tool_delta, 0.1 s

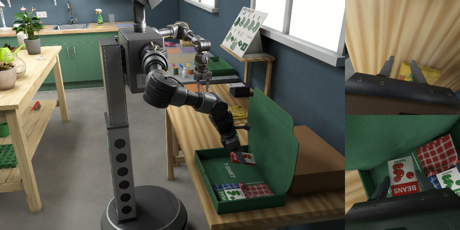R 276 728 1192, 47 88 7, -4 10 -99, 68. L 183 726 2007, 2 99 -14, 99 0 16, 44. Base. Camera 1658, -1 41 91, 100 2 0

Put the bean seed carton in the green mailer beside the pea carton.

R510533505501505493495 L500500500 B500500500
